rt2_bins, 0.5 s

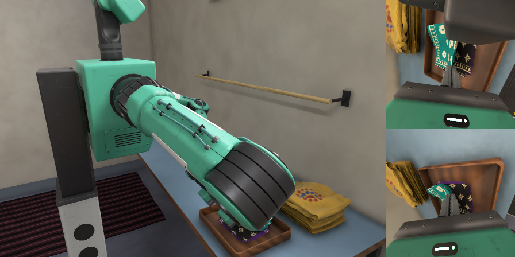R 362 -347 74, 54 11 -84, -84 1 -54, 2. L 361 -246 75, 53 -12 -84, -84 2 -54, 2. Base. Camera -109 -902 637, 43 85 -31, 89 -46 -3

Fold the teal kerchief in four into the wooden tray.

0 118 128 111 127 120 128 255 117 128 111 128 122 128 255 128 128 128
